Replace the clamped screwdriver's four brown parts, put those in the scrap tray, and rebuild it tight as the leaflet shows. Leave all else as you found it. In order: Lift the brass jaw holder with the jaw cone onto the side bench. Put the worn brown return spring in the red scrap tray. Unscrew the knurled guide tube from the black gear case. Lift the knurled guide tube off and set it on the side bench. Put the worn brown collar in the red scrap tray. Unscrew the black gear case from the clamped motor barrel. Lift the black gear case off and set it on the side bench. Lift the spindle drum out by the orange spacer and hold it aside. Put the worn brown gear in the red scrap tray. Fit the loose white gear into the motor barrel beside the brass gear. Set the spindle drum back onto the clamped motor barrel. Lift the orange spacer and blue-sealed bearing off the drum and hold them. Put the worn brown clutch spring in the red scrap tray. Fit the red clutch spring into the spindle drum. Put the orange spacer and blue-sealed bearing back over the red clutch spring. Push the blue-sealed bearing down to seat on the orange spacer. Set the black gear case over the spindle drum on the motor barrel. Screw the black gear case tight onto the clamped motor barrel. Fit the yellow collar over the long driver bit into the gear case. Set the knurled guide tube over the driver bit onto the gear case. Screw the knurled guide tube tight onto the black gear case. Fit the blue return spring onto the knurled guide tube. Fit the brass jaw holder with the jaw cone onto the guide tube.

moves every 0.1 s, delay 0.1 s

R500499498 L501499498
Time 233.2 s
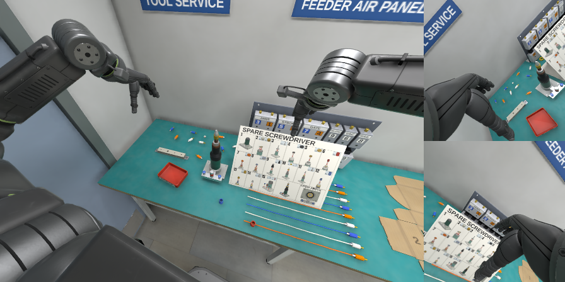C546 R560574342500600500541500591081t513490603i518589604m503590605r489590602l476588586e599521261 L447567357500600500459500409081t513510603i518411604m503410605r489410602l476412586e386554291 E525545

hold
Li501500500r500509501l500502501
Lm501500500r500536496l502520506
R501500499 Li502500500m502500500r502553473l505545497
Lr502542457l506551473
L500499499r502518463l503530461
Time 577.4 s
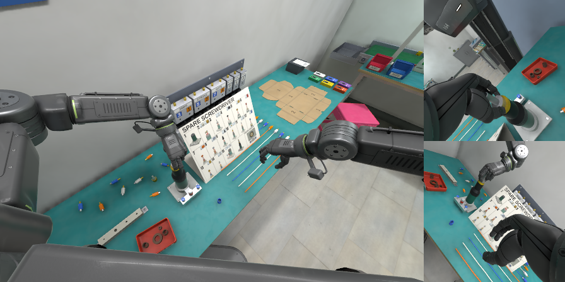C552 R547613315500600500417500556031t513518605i520561605m505561605r492534556l482533550e623547260 L466623319498600496446502584019t515476604i520444605m504446605r491464547l482465543e402553301 E504552

hold
L501499498500508500500e509492507
L501499498500513500500t490471487e515488509
L501499498501513500500
hold
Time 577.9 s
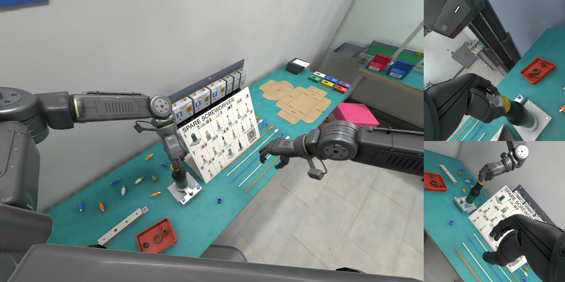C552 R547614315500600500417500556031t513518605i520561605m505561605r492534556l482533550e624547260 L466624319497600497452502588019t515476604i520444605m504446604r491464547l482465543e405551303 E504552

hold
hold
hold
L500499499500497500500t494477491i498512496m501508497
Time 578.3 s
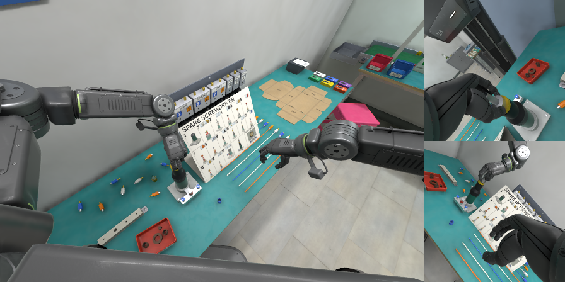C552 R547613315500600500417500556031t513518605i520561605m505561605r492534556l482533550e624546260 L466623319497600498456501590019t516476604i520444605m504446604r491464547l482465543e406550303 E504552

L500498499500493500500t496492498i500504499m501503499
L500498499500490500500t500501500i500499500m500499500
L500498499500489500500t499501500
L500498499500488500500t498501500i500499500m500498500
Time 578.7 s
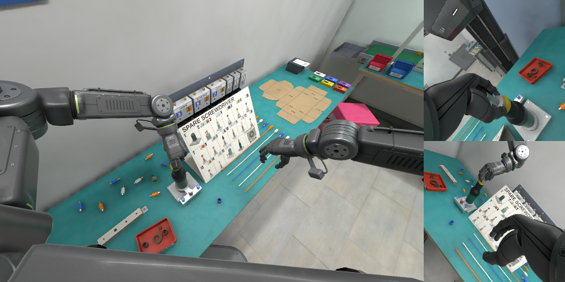C552 R547613315500600500417500556031t513518605i520561605m505561605r492534556l482533550e623546260 L466623319497600497450501586022t518479605i520442605m504445605r491464547l482465543e404550302 E504552

L500499499500488500500t498501500i500498500m500497500
L500499499t497506500i500495500m500494500r500501501l500500501
Lt496508499i500494500m500493500r500501504l501502502
L500499499500498500500t497506499i500496500m501495500r500501503l500502504
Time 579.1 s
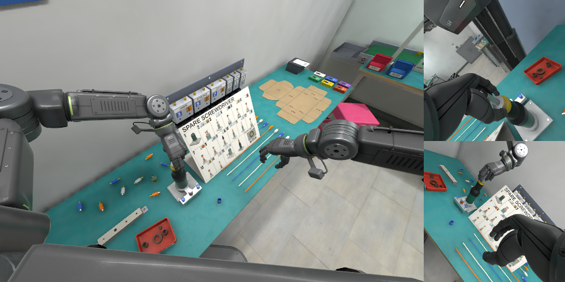C552 R547613315500600500417500556031t513518605i520561605m505561605r492534556l482533550e624546260 L466623320497600497440501580031t516483605i520439605m504440605r491465548l482465543e402550301 E504552

Lt498502500m501497500r500501505l500501503
Lr500501504
Lt499499500r500501504l501500501
R498500498t500501500i500498500m500499500 L499499499r500500502l501500501
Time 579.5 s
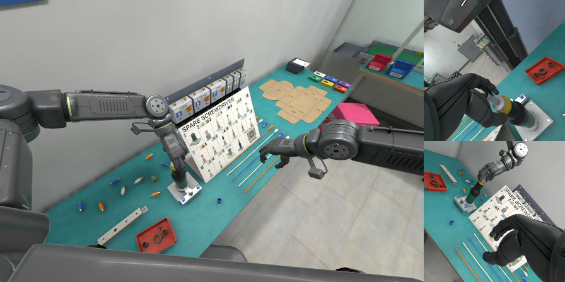C552 R547613315500600500417500556031t513518605i520561605m505561605r492534556l482533550e623546260 L466623320497600497439501579038t513486604i520436605m505436605r492466554l482467547e401550301 E504552

R488506495t500506499m500498499r500500499l500500499 L499494499500497500500l500500501e499493499
R476515492t500501500i500499500m500499500l501500500 L500486499500494500500r500500501l500500501
R462525488l501500500 L500473499500493500500l500500501
R452534485 L499463499l500500501
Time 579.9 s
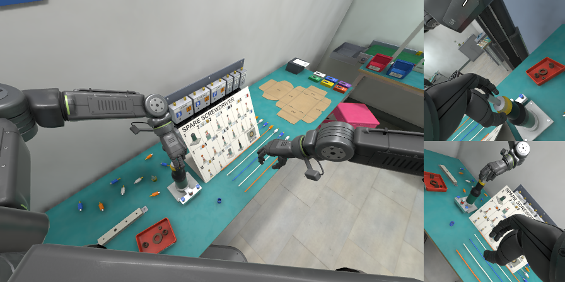C552 R544615315500600500417500556026t513521604i520559605m505560605r492534555l482533550e622547263 L466621320498600497437501578037t513486604i520436605m505436605r492466555l482467548e401549300 E504552

R446540483 L497458500500495500500l500500501
R445543483 L493458501500492500500l501500501
R446546483 L480466508500483500500e479488480
R448549483 L466475516500474500500e472491472
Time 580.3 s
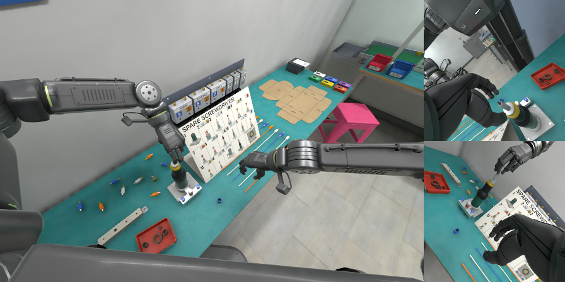C552 R528628309501600500417501556028t513519605i520560605m505560605r492534555l483533550e612558279 L465608320498600497431501572037t513486604i520436605m505436605r492466556l482467549e396543295 E504552

R452553484 L451489524500465500500e467500466
R456557485 L442502528500460500500e466506462
R463560488 L439517530500457500500e471512466
R471562490 L441528529500456500500e475514468
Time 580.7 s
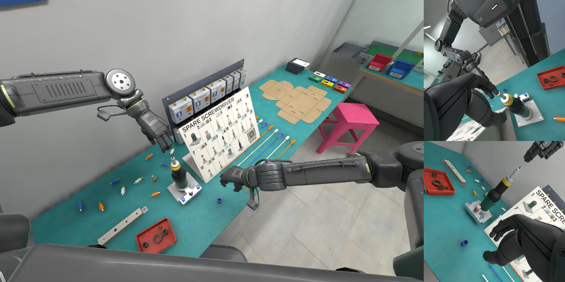C552 R515643305500600500417501556028t513519605i520560605m505560605r492534555l483533550e603571286 L454604326499600496412501548037t513486604i520436605m505436605r492466556l482467549e388543287 E504552

R482556493 L447540526500455501500
R491547495 L455550522500455501500
R498531497 L465558517500456501500
L474561512500458501500
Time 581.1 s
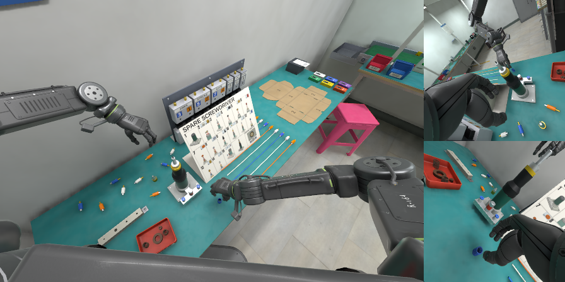C552 R507662303500600500417500556028t513519605i520560605m505560605r492534555l483533550e594587286 L435617336501600495400501496037t513486604i520436605m505436605r492466556l482467549e381549276 E504552

L484554507501465501500
L492542503501474501500
L497526500501484501500
L500513499
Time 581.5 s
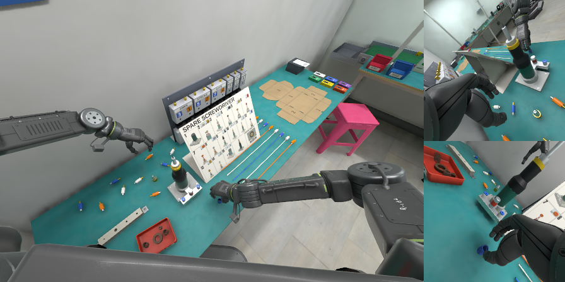C552 R507665303500600500417500556028t513519605i520560605m505560605r492534555l483533550e594588285 L430634339502600496408500460037t513486604i520436605m505436605r492466556l482467549e380554275 E504552

hold
hold
hold
hold
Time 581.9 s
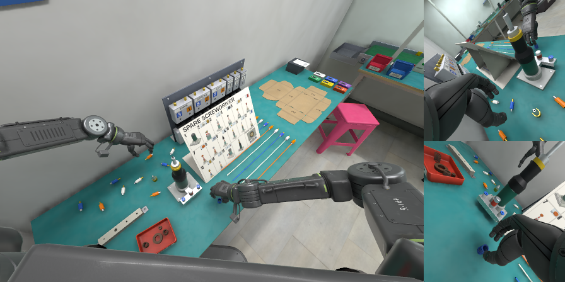C552 R507665303500600500417500556028t513519605i520560605m505560605r492534555l483533550e594588285 L429636339502600496410500456037t513486604i520436605m505436605r492466556l482467549e380554275 E504552

hold
hold
R502500500 L503499499
hold
L503499499
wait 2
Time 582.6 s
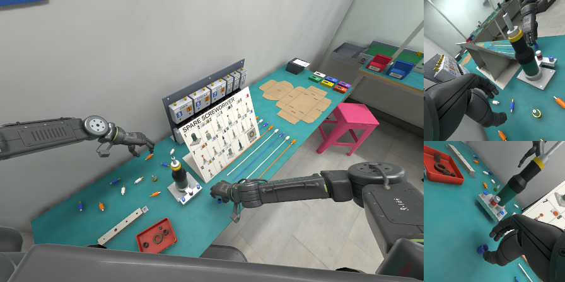C552 R507665303500600500417500556028t513519605i520560605m505560605r492534555l483533550e594588285 L430636339502600496410500456037t513486604i520436605m505436605r492466556l482467549e380554275 E504552

hold
R501508499
R502517499
R502521499
R502519500
